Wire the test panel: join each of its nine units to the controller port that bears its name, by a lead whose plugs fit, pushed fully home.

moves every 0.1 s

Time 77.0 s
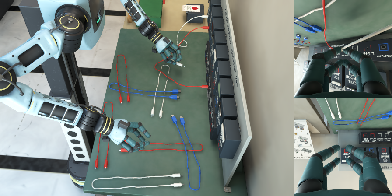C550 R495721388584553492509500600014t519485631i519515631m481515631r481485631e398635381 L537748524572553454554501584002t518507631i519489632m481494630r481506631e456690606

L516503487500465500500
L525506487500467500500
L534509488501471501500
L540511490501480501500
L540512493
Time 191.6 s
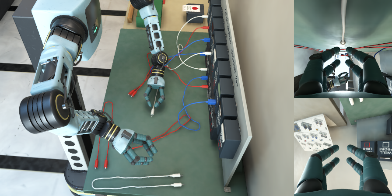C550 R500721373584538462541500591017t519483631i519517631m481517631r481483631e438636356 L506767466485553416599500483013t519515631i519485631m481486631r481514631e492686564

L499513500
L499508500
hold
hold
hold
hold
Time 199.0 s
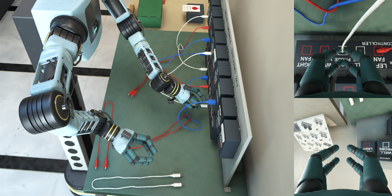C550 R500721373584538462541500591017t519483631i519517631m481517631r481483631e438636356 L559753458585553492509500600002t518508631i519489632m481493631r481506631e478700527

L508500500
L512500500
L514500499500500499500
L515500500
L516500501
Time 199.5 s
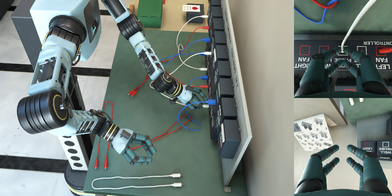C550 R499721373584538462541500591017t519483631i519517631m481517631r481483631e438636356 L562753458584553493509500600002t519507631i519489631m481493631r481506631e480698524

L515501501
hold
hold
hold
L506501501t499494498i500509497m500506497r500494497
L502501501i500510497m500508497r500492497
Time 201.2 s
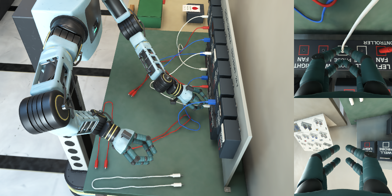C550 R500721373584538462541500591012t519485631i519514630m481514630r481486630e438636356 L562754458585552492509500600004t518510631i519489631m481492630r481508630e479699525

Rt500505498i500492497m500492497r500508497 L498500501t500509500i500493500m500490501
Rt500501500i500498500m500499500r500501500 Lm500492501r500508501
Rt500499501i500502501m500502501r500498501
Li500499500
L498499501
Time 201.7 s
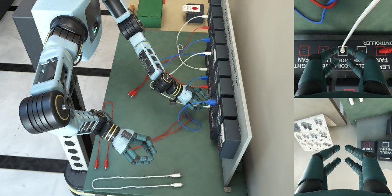C550 R500721373584538462541500591011t519486631i519513631m481513630r481487630e438636356 L562754458585552493509500600018t518517631i519483631m481483631r481517631e479699525

L493495502e502501506
L486491502
L474488503
R500499503 L462487504500500501500
R503503510500498501500 L448488505
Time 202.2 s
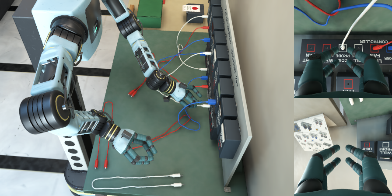C550 R501721373584538462541500591012t519486631i519514631m481514631r481486631e438636356 L552750459584553492509500600018t518518631i519483631m481483631r481517631e477701531

R508507519501496502500 L438490506
R515513532501493503500 L432493507
R520517542502491504500 L430494508500500499500
R525521550502489505500 L431493514500499498500
R528524556502488505500 L434492522500498497500e472508526
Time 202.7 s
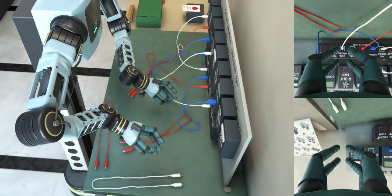C550 R509728388586543472531500595012t519486631i519514631m481514631r481486631e431651356 L523746463585553492509500600018t518518631i519483631m481483631r481517631e465708541

R530525559502487506500 L443491536500497495500
R530525561502485506500 L454489548500496493500
R531524560501481506500 L467488559500495491500
R530523556501476506500 L477487565500494490500
R524519543500470505500 L487486568500494488500e490485553
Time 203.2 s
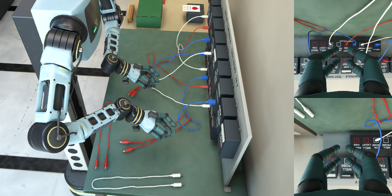C550 R523739413586551495505501600012t519486631i519514631m481514631r481486631e427678366 L507741486590543497503500600018t518518631i519483631m481483631r481517631e455708561

R518514528500466503500 L494486569500493487500e494481552
R511509513500464502500 L499486569500493486500e495476550
R507505504501464501500 L501486569501493486500e495473548
R504503499501464501500 L502485570501493488500e495469546
R504502498500464501500 L503485570501493490500e496465545
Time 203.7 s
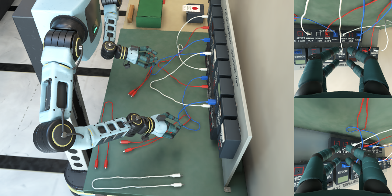C550 R527743419576553539455500589012t519486631i519514631m481514631r481486631e433673362 L507735516596527506494500600018t518518631i519483631m481483631r481517631e453697583

R504502498500464500500 L505485571500493495500
R505502497500464500500 L506485570500494498500
R504502497500464501500 L506484570500493502500
R504502497500464501500 L507483569500493504500
R504503497499465501500 L507483569499493506500
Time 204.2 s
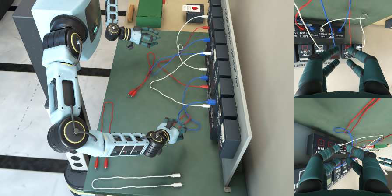C550 R529744419545553572415500553012t519486631i519514631m481514631r481486631e442671362 L510728546595528514485500599018t518518631i519483631m481483631r481517631e451676602

R503503498499467500500 L508485565499494506500
R501501500500476501500 L505489545
L502494523500497502500
hold
hold
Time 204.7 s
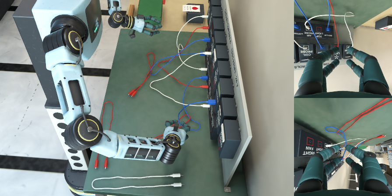C550 R530745419524553581404499529012t519486631i519514631m481514631r481486631e451676367 L512725561593533519480500598018t518518631i519483631m481483631r481517631e451658609

hold
hold
hold
R500500500 L500501500
R500500499
hold
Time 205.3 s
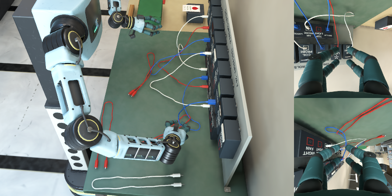C550 R530745419524553581404499529012t519486631i519514631m481514631r481486631e452676367 L512725561593533519480500598018t518518631i519483631m481483631r481517631e451658608

L499500500
hold
hold
R497501500500488499500 L504495521500498501500
R495502500500476499500 L509491541499497503500
R491502501500468500500 L513488550499496503500
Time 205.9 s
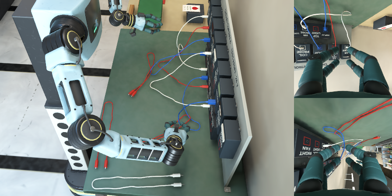C550 R529745419515553584402500517012t519486631i519514631m481514631r481486631e455677369 L513724567592534520479500598018t518518631i519483631m481483631r481517631e451653610

R487502501499465500500 L513489546499496503500
R479502502499465500500 L510491536500496502500
R473502502499464500500 L507493527500497502500
R467502502500464500500 L503495516
R464502502500464500500
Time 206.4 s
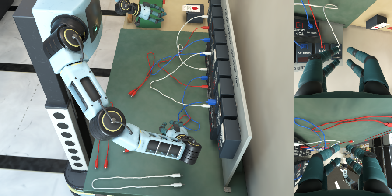C550 R519747420471553580406500466012t519486631i519514631m481514631r481486631e468680378 L518721582590537524474500597018t518518631i519483631m481483631r481517631e450639610

R462502502500464500500
R460502502500464501500
R460502502500464501500
R460502502499464500500
R463502502500464500500
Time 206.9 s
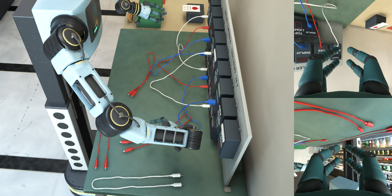C550 R502748420435553554436500423012t519486631i519514631m481514631r481486631e472680381 L518721583589538524474500597018t518518631i519483631m481483631r481517631e450638610

R465502502500464500500
R468503502500465500500
R470504502500466500500
R471507502500471500500e506501506
R471510502500477500500e505499504
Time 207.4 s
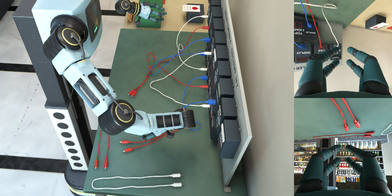C550 R488750420417553515482500402012t519486631i519514631m481514631r481486631e475681384 L518721583589538524474500597018t518518631i519483631m481483631r481517631e450638610

R473512501500486500500e501499500
R478511500 L499499499
R486508499
R492505499
hold
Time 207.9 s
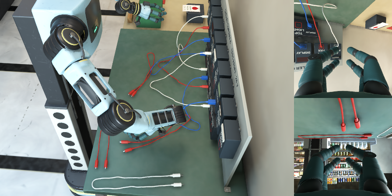C550 R480754421415553504495500400012t519486631i519514631m481514631r481486631e474681383 L518721583589537524474500597018t518518631i519483631m481483631r481517631e450638610

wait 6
R499499499 L498499499
hold
hold
R498500499 L499499499
L499499499
hold
R499501500
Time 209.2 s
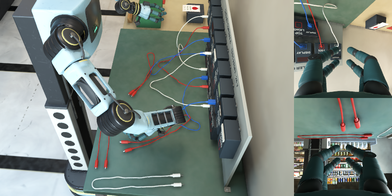C550 R479754420415553505495500400012t519486631i519514631m481514631r481486631e474681383 L518720582589538524474500597018t518518631i519483631m481483631r481517631e450638610

R498509500500499500500
R496518500500498500500
R494526499500497500500
R494530499500497500500
R494529499
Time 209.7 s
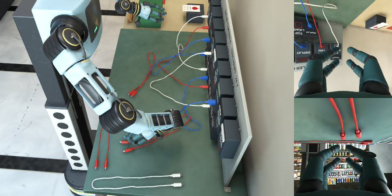C550 R478763420415552502498500400012t519486631i519514631m481514631r481486631e475684388 L518720582589538524474500597018t518518631i519483631m481483631r481517631e450638610

R495526499
R497519499500499499500
R498514499
R499508500
R499505500
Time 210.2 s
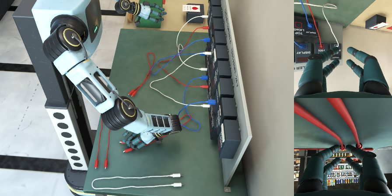C550 R477771420415552501499500400012t519486631i519514631m481514631r481486631e475688394 L518720583589538524474500597018t518518631i519483631m481483631r481517631e450638610

hold
hold
hold
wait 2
R497501499
R496501499
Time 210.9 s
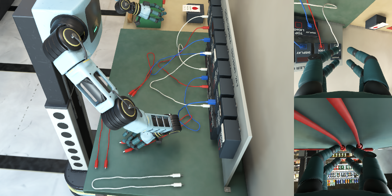C550 R477771420415553501499500400012t518486631i519514631m481514631r481486631e475688394 L518721583589538524474500597018t518518631i519483631m481483631r481517631e450638610

hold
hold
Rt501499500i500501501
hold
hold
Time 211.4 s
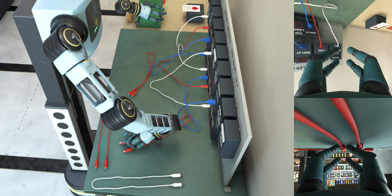C550 R477771420415553501499500400011t519486631i519514631m481514631r481486631e475688393 L518721583589538524474500597018t518518631i519483631m481483631r481517631e450638610

Rt500504500i500496500m500496500r500504500
Ri500495500
Rt500505500m500496500r500504500
R498500499t500499500i500499500m500496500r500504500
Rm500496500r500504500
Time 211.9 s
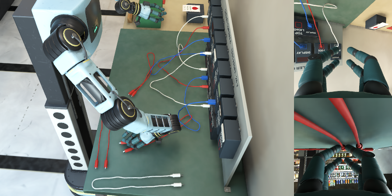C550 R477771420415553501499500400008t518489631i519513632m481510631r481490631e475688393 L518721583589538524474500597018t518518631i519483631m481483631r481517631e450638610

Rm500496500r500504500
R498501499m500496500r500504500
Rt500502500i500497499m500499500r500501500
Rt500505498i500492497m500495497r500506497
Rt500507498i500489496m500492496r500508496
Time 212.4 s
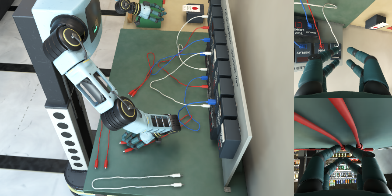C550 R476771420415553501499500400008t518488631i519512631m481507631r481493631e475688393 L518720583589538524474500597018t518518631i519483631m481483631r481517631e450638610

hold
Ri500492497
hold
Rt500505498
hold
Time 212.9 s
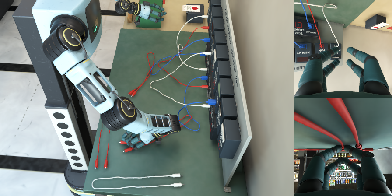C550 R476771420415553501499500400003t518490630i519509630m481506630r481494630e475688393 L518720583589538524474500597018t518518631i519483631m481483631r481517631e450638610

hold
R499492499
R499483499
R499469500t500504499i500494498m500494498
R500458501500501500500t500502500i500497499m500497499r500503499
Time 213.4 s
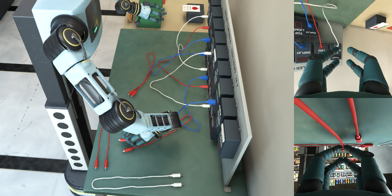C550 R476764420415553501499500400003t518490631i519509630m481506630r481494630e474686389 L518720583589538524474500597018t518518631i519483631m481483631r481517631e450638610

R502445503500503500500t500502499i500495498m500496498r500504498
R505437505500505501500t500504499i500494498m500494498r500506498
R511438511500512501500t500505498i500493497m500493497r500507497
R517445516500520501500i500492497m500492497r500508497
R521462520501527501500t500505498i500491497
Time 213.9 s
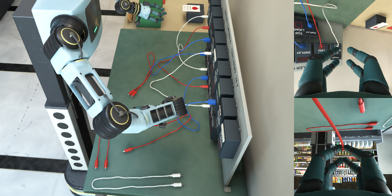C550 R481739425417554515482500402003t518490631i519509630m481506631r481494631e472676377 L518720582589537524474500597018t518518631i519483631m481483631r481517631e450638610

R522479521501532501500
R520491520501535501500
R517496517500536501500
R514499515500536501500
R513499513501536500500
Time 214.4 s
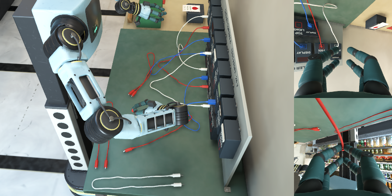C550 R490736434434553554436499423002t518490631i519509631m481506631r481494631e466674372 L518720582589538524474500597018t518518631i519483631m481483631r481517631e450638610

R512500512501536500500
R511500511500536500500
R511500511500536500500
R510500511500536500500
R510500510501536500500
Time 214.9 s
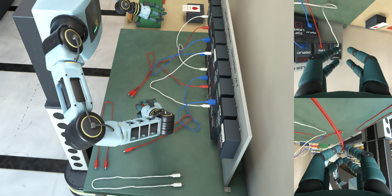C550 R496736440471553579406500466002t518490631i519509631m481506631r481494631e454670365 L518720582589537524474500597018t518518631i519483631m481483631r481517631e450638610

R509500510501536500500
R509500509500536500500
R508500509500536500500
R508500508500536500500
R507500508500536500500
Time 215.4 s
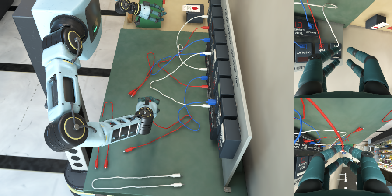C550 R501736444515553583402499518002t518490631i519509631m481506631r481494631e443665360 L518720582589537524474500597018t518518631i519483631m481483631r481517631e450638610

R506501507500536499500
R505501508500536499500
R506501508500536499500
R506500508500536500500
R506500507500535500500
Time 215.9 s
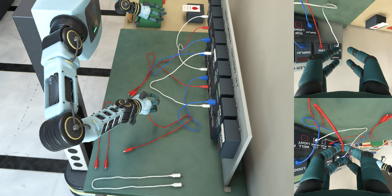C550 R505736448556553564425500566002t518490631i519509631m481506631r481494631e441663359 L518720582589537524474500597018t518518631i519483631m481483631r481517631e450638610

R505501507500535500500
R505501507500535500500
R505501508500535500500
R505502508500535500500
R505505508500535500500
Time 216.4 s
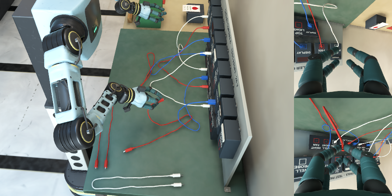C550 R509737450580553527468500595002t518490631i519509631m481506631r481494631e446676366 L518720582589538524474500597018t518518631i519483631m481483631r481517631e450638610

R506514508500535500500
R508524508499534500500
R520533505500526500500
R534537501500517500500
R551529496500509500500
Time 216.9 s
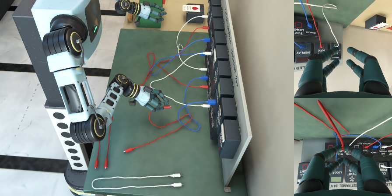C550 R518749452585553494507500600002t518490631i519509631m481506631r481494631e450696384 L518720583589538524474500597018t518518631i519483631m481483631r481517631e450638610

R562518492
R567510488
R565506485
R558503485e525492507
R549501485
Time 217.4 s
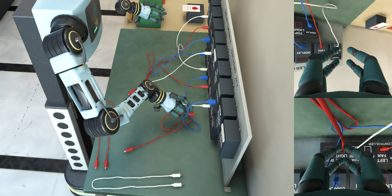C550 R545753446585553492509500600002t518490631i519509631m481506631r481494631e461696390 L518720583589538524474500597018t518518631i519483631m481483631r481517631e450638610

R537501488
R526501491
R515500494
Ri500493497m500493497r500507497
R502499498t500503499i500496498m500496498r500504498
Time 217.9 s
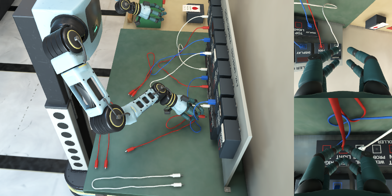C550 R555754443585553492509500600002t518490631i519509631m481506631r481494631e465694392 L518721583589538524474500597018t518518631i519483631m481483631r481517631e450638610

hold
hold
R499500499
hold
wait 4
R502499499500500497500
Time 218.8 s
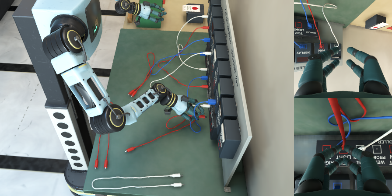C550 R555754443585553492509500600003t518490631i519509631m481506631r481494631e465694392 L518720583589538524474500597018t518518631i519483631m481483631r481517631e450638610

R504499500500499493500
R506499500499499493500
R506500500499499494500
R507500499500500497500
R506499499
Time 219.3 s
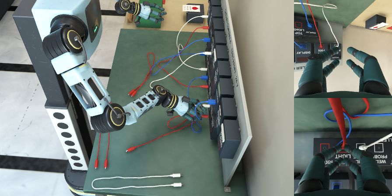C550 R558754443589546493508500600003t518490631i519509631m481506631r481494631e466695394 L518720583589538524474500597018t518518631i519483631m481483631r481517631e450638610

hold
R501499499
hold
hold
R503499498500499502500i500494498m500494498r500506498
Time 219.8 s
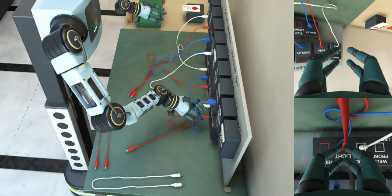C550 R559753443588546493508500600002t518490631i519509631m481506631r481494631e466695394 L518720583589538524474500597018t518518631i519483631m481483631r481517631e450638610

R506499498500498503500
R510499497500498503500t500504499
R512501497
R514501497500499500500t500503499
R514501498
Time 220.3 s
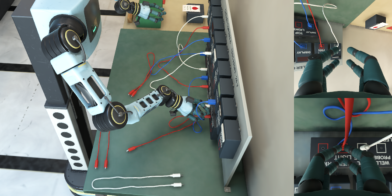C550 R561754443587549495506500600002t519491630i519509630m481506631r481494631e468694394 L517720583590537524474500597018t518518631i519483631m481483631r481517631e450638610

R512501498m500495498r500505498
hold
Ri500495499
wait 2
R506501498t500504499i500493498m500493497r500507497
R502501498
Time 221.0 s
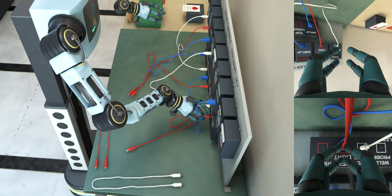C550 R561753443587550495506500600002t519491630i519509630m481506631r481494631e468694394 L517720583590537524474500597018t518518631i519483631m481483631r481517631e450638610

R498501498
R496500499
R496500499
hold
hold
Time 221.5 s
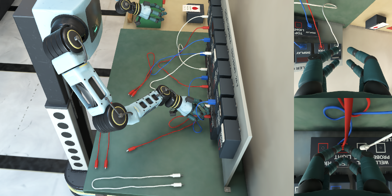C550 R561753443587549495506500600002t519491631i519509631m481506631r481494631e467694393 L518721583589538524474500597018t518518631i519483631m481483631r481517631e450638610

Ri500494498
Rt500502499i500495498m500495498r500505498
hold
Rt500501500i500497499m500498499r500502499
Rt500498500i500502499m500504499r500496499
Rt500496501i500505500m500507500r500492500
Rt500495500i500505500m500507500
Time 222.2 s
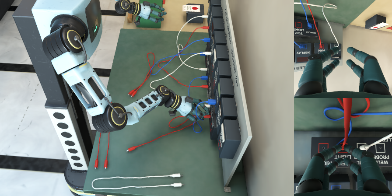C550 R560754443587549495506500600006t519489631i519511631m481509630r481491631e467694393 L518720583589538524474500597018t518518631i519483631m481483631r481517631e450638610

hold
Rt500498500
hold
R498499499
R493495499500501501500
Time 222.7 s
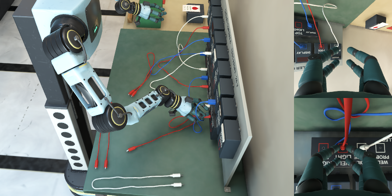C550 R560753443587549495506500600013t519485631i519515631m481514631r481486631e467694393 L518720583589538524474500597018t518518631i519483631m481483631r481517631e450638610

R485491500500501503500
R474488501501502504500e494495486
R462487502
R449489503500501502500
R439491504
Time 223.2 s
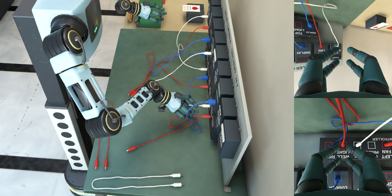C550 R545749444585553493508500600013t519485631i519515631m481514631r481486631e462693387 L518721583589538524474500597018t518518631i519483631m481483631r481517631e450638610

R432493504500501501500
R429494504500502501500
R429495502501506502500e473504491
R432495500501511504500e476507498
R441496496502519507500e481512508
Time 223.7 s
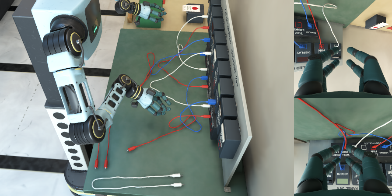C550 R516746445582556487516499599013t519485631i519515631m481514631r481486631e450694382 L518720582589537524474500597018t518518631i519483631m481483631r481517631e450638610

R453497492502526511500
R467498489504530513500
R478500488505531514500
R486501487507531514500
R491501486509531514500
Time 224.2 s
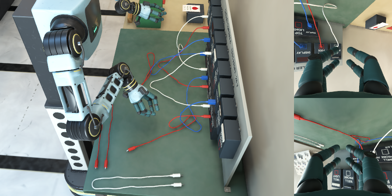C550 R503746440557572461556499583013t519485631i519515631m481514631r481486631e445701389 L518720583589538524474500597018t518518631i519483631m481483631r481517631e450638610

R495502485511530514500
R497502484512530513500
R498503483513529512500
R498503483514529511500
R497503483514530508500
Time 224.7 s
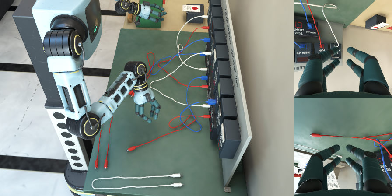C550 R502748433523588459587500550013t519485631i519515631m481514631r481486631e443704394 L518721583589538524474500597018t518518631i519483631m481483631r481517631e450638610

R496503483513531506500
R494502483509532503500
R493502485504532501500e497503507
R494501490499529500500e519492491
R494501491495527499500e548473469
